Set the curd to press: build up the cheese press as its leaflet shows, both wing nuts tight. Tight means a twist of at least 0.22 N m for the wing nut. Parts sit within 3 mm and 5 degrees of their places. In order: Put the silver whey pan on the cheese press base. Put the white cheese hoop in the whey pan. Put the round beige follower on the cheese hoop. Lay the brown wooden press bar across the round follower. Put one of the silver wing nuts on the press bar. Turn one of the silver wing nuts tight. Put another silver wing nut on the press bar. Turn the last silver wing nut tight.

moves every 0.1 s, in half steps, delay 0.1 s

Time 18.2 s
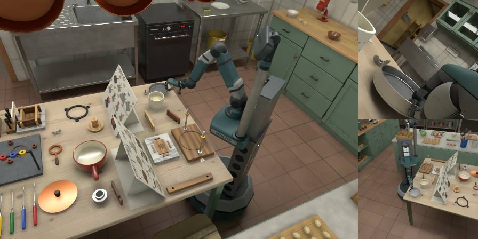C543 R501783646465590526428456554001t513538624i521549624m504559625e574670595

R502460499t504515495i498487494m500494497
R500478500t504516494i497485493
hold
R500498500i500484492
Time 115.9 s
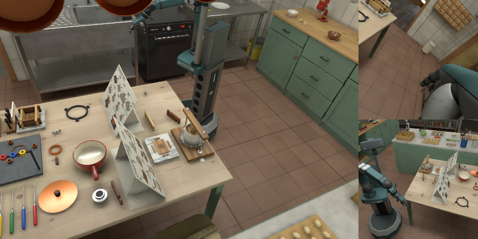C543 R432718733500600500402500479072t515488623i515606623m506543574e545654762

R501500497 B578506575
B579506577
B580506578
B581506578
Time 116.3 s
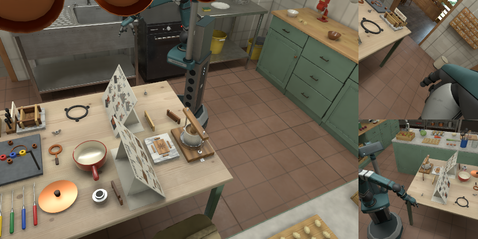C543 R413718721500600500409500458072t515488623i515606623m506543574e517654773

R500500500 B581506579
B581507579
B581507579
B581507578
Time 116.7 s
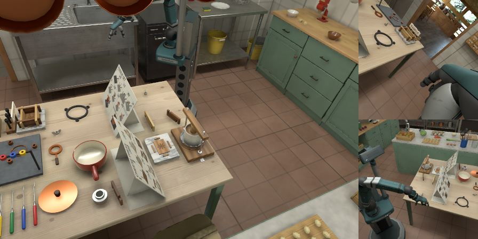C543 R397718703500600500421500438072t515488623i515606623m506543574e486654778

B580506576
B580506577
B579506577
B578507577
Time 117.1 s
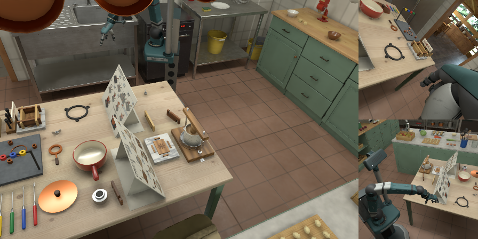C543 R385718683500600500437500422072t515488623i515606623m506543574e455654776

B577506575
B577506572
B575505570
B574505569
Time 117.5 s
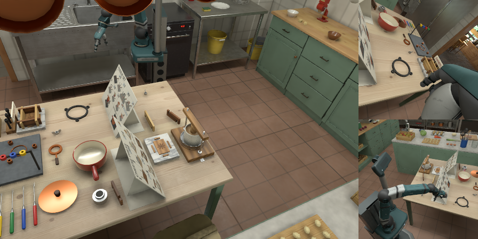C543 R378718661500600500456500410072t515488623i515606623m506543574e426654768

B571505567
B570505566
R500500500 B568505564
B566504561
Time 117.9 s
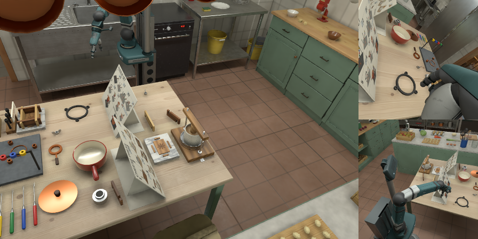C543 R377718640500600500476500403072t515488623i515606623m506543574e401654754

B563504559
B561504557
B559503554
B556503550
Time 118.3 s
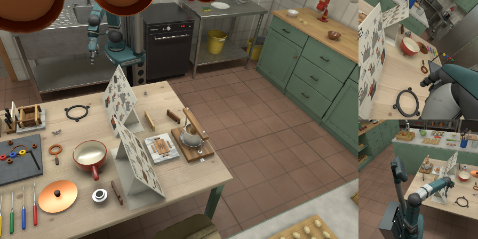C543 R379718621500600500494500400072t515488623i515606623m506543574e382654738

B553502549
B550502547
B548502543
B545502541
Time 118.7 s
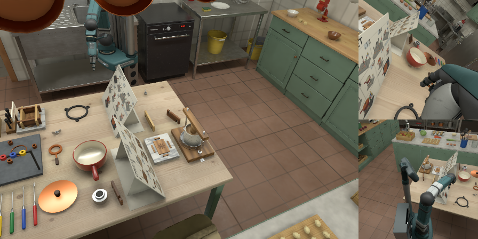C543 R384718606500600500509500400072t515488623i515606623m506543574e369654721

R500500500 B542501538
B538501534
R498500501500500500500 B535501532
B531501529
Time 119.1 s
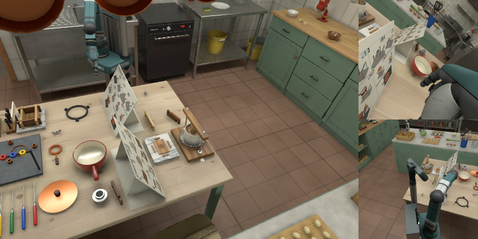C543 R388718594500600500521500402072t515488623i515606623m506543574e360654707

B528501526
B524500522
B521500518
B518500516
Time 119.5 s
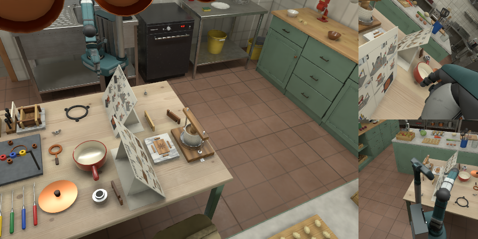C543 R392718587500600500529500404072t515488623i515606623m506543574e355654697

R500498500 B514500514
B510500511
B506500508
hold
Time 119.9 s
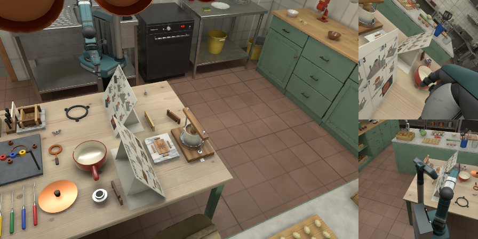C543 R394718583500600500532500405072t515488623i515606623m506543574e352654692

hold
hold
B500500500
hold
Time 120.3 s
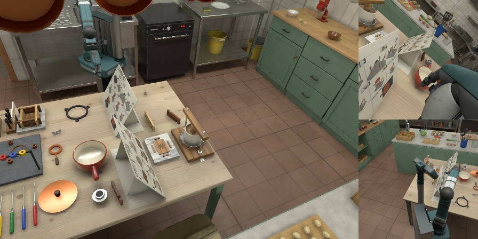C543 R394718583500600500533500406072t515488623i515606623m506543574e352654691

hold
hold
hold
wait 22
R485512485500504500500t501506502i500494502
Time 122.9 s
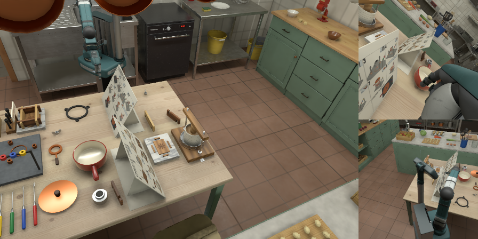C543 R394718582500600500533500406072t515488623i515606623m506543574e352654691

R466526468500508500500t500518502i499481502
R447542449500514500500t500516501
R434552438500516500500t500512500i500488500
R427558431500518500500t500509500i500490500
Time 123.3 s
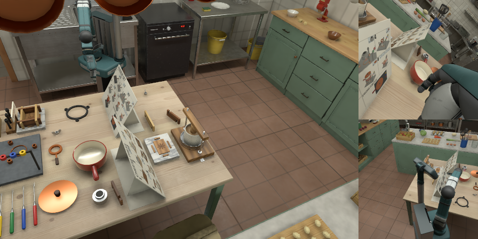C543 R387724575500600500526500403047t515504625i515588625m506543574e353654687

R424560430500518500500t500513500i500488500
R422560429498518501500t500513500i500488500
R420560430498516501500t500510500i500490500
R418560431498516501500t500507500
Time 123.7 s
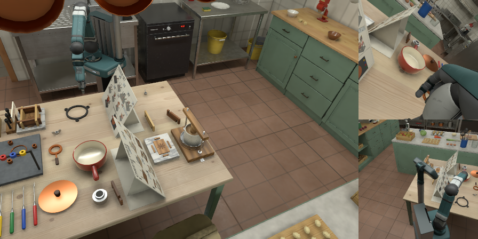C543 R372736561500600501514501401027t515517625i515575626m506543574e352658674

R420560430498516501500t500500499i500496499
R420560430498514501500t501508498i502489498m500500498
R420560430498514501500t500503499i500496499m500501500
R421562432498514501500t501509499i501491499m500500498
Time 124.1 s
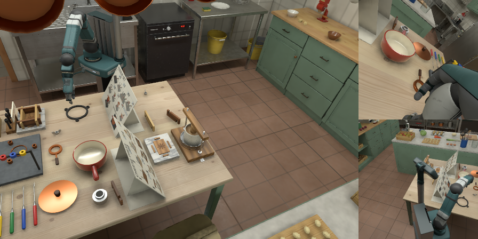C543 R357748547500600501504501400016t515524624i516566624m506543573e350665660

R421562432498514501500t500498501i499505501m500500501
R425566434498512501500
R428572437498510501500m500500502
R438578445498510501500
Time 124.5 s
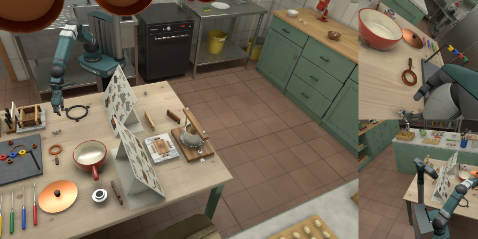C543 R342762533500600501495501400017t515524624i515569625m506543574e345676646

R449578457497508499500
R467564473
R482546485498502501500
R492524493
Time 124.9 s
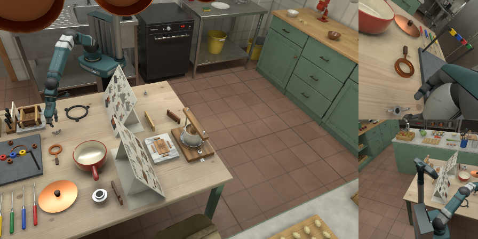C543 R333776525500600501490501401019t515523624i515570625m506543574e341688636

hold
hold
hold
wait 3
R499500498
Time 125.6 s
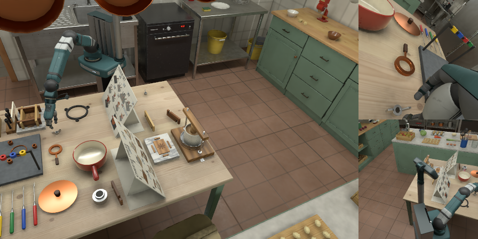C543 R333778525500600500490500401019t515523624i515570625m506543574e340690634

hold
hold
hold
R503516498
R509536495500498500500
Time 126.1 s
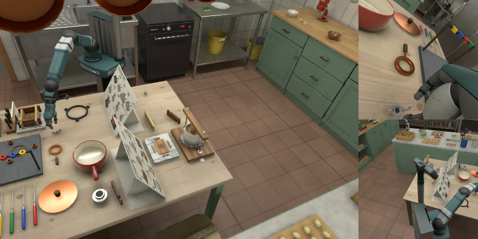C543 R332778525500600500490500401019t515523624i515570625m506543574e340690634

R509552495
R505556497
R502548499
R502536499
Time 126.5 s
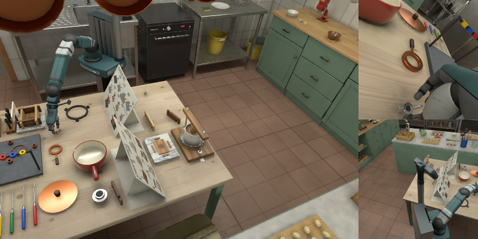C543 R334789524500600500491500400019t515523624i515570625m506543574e340695631

R500516500
R501506502
hold
R500500500t500506500i500496500
hold
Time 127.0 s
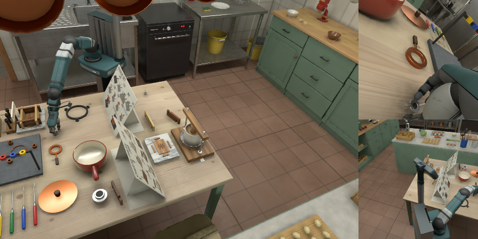C543 R334792524500600500491500400019t515523624i515570625m506543574e340697630

Ri500495500
Rt500504500i500495500
Rt500504500i500495500
Ri500495500
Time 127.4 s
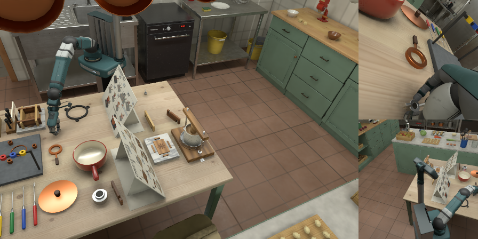C543 R334792524500600500491500400010t516529624i515565625m506543574e340697630

Rt500501499i500498499
Rt500505498i501494498m500500498
Rt500509497i501491497m500500497
Rt500510497i501490497m500500497
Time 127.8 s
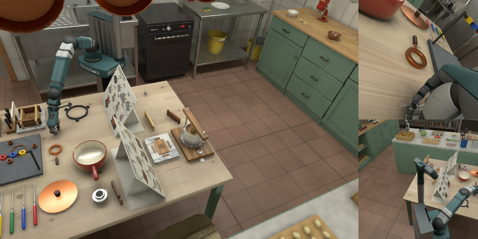C543 R334792524500600500491500400009t516530624i515563625m506543574e340697630

Rm500500497
Rm500500497
Rt501509498m500500497
Rm500500497
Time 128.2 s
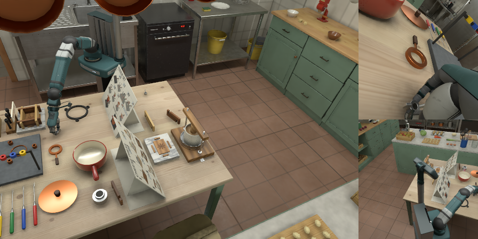C543 R334792524500600500491500400007t515531624i515562625m506544570e340697630

hold
R500496500m500500497
R504474503
R508448507m500500497
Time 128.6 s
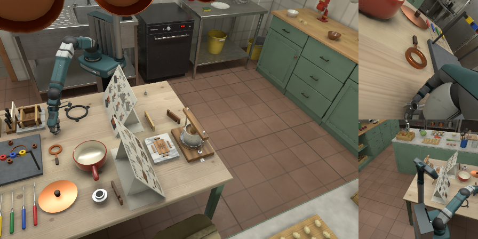C543 R334792524500600500491500400007t516531624i515562625m506544566e340697630

R516420512500498500500
R526402518500496500500
R540396526500494500500m500501498
R551400534500492500500
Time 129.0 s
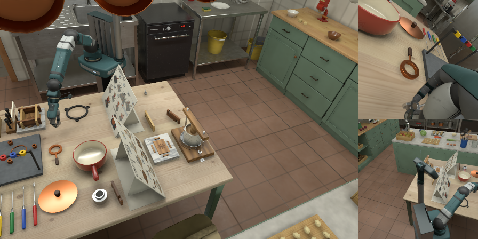C543 R338775526500600500493500400007t516531624i515562625m507544564e342688635

R561408539500490500500
R568414544502488499500
R577424551503488501500
R582430553502486499500
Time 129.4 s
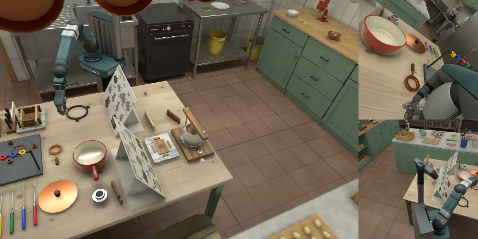C543 R351756535500600499500499400008t516531624i515562625m507545562e347676646

R585436554500486500500
R587438554500484500500
R589442558502484499500
R592444559502482499500
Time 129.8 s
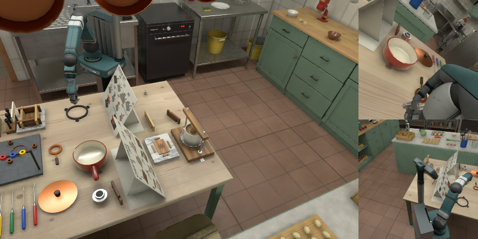C543 R367743546500600499511499401008t516531624i515562625m507545562e352667658

R592446559502482499500
R594448558502482499500
R594448558502482499500
R595450559502480499500
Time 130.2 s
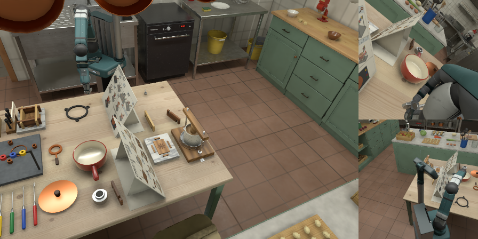C543 R385732558500600499523499403008t516531624i515562625m507545562e355661668

R595450559500480500500
R597452558500478500500
R598454557502478499500
R599456559502478499500
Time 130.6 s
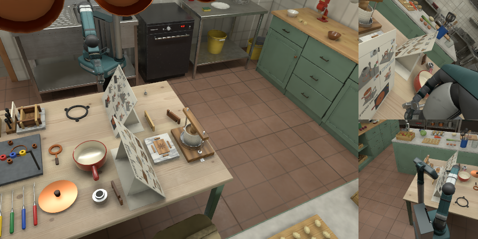C543 R404722570499600499537499407008t516531624i515562625m507545562e358658677

R601462558502478499500
R604468559502478499500
R605478561502478499500
R607486564500476500500
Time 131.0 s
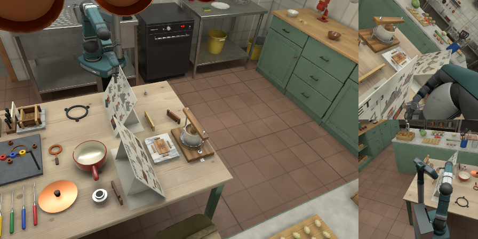C543 R423715581499600500551500414008t516531624i515562625m507545562e361657681

R607492564499476498500
R608498563499478498500
R607502564502478499500
R607504564502478499500
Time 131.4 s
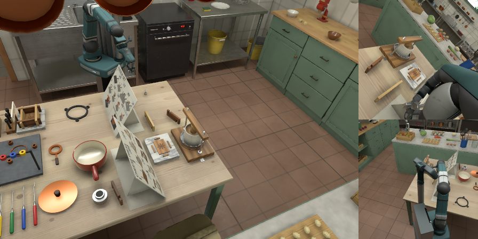C543 R444714594500600499564500423008t516531624i515562625m507545562e366658682

R607506564500478500500
R605508565500478500500
R605508565500480500500
R605508565501480497500
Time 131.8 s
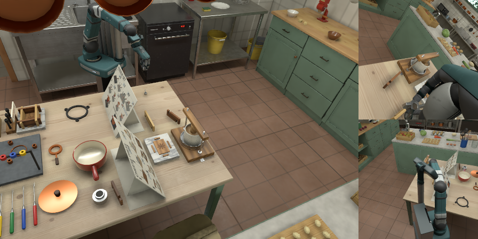C543 R465715606499600500576501435008t516531624i515562625m507545562e373660681

R599508564499482498500
R589508558499482498500
R570506544500488500500
R547504531500492500500
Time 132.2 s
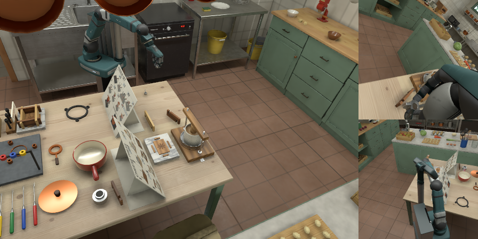C543 R484717618499600500584500445008t516531624i515562625m507545562e383664680

R524502519
hold
hold
R500500500499500498500
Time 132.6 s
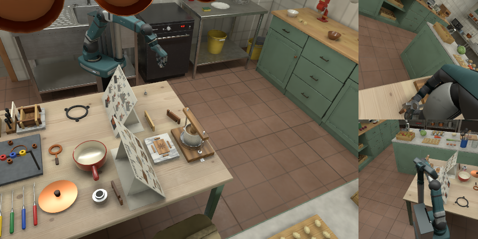C543 R488717621499600500585500447008t516531624i515562625m507545562e387666680

hold
hold
R500498500
B497500497
B490500491
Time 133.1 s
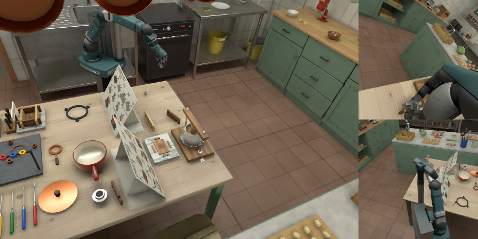C543 R488717621500600500585500447008t516531624i515562625m507545562e387666680

B482500483
B475501476
B468501470
R497500499 B462501464
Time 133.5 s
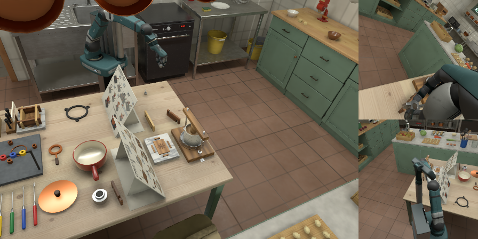C543 R488717620500600500583500444008t516531624i515562625m507545562e388666684

Rt499509497 B455502459
R500498500 B449502452
B443503448
R500500500 B439503443
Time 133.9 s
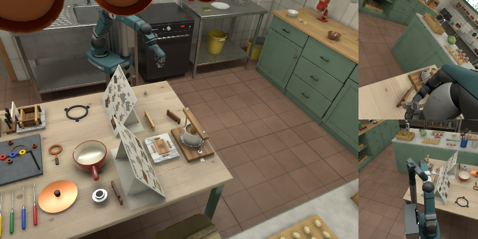C543 R485717620500600500575500434008t515531624i515562625m507545562e394666695

B434504439
B431504436
B428504433
B426505431
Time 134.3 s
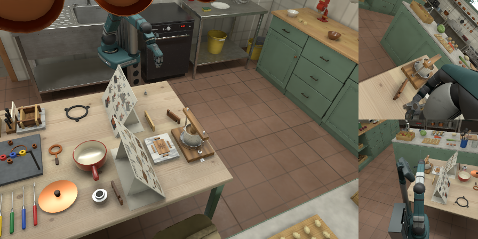C543 R482717620500600500563500422008t515531624i515562625m507545562e406666710

B424505429
B423505429
Rt502509498 B423505429
B424505429
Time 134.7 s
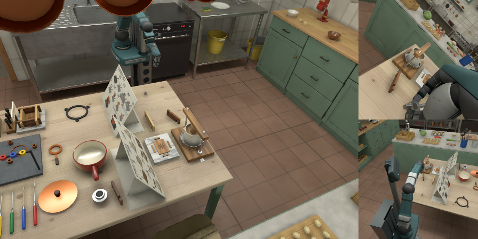C543 R479717622500600500546500411008t514531624i515562625m507545562e422666725

B426505431
B427505433
B430505436
B434504439
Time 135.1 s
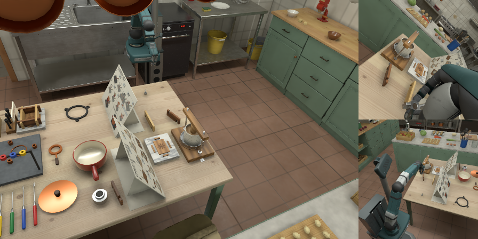C543 R476717623500600500527500404008t516531624i515562625m507545562e441666736

B438504443
B443504448
B449503453
B455503460
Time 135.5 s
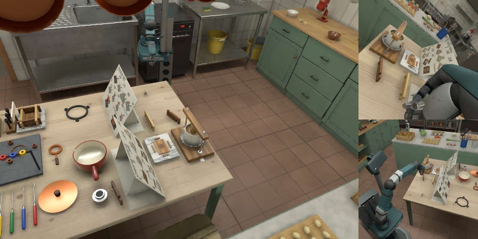C543 R473717625500600500510500401008t516531624i515562625m507545562e458666742

B460502465
R500500500 B467502471
B474501478
B482501485
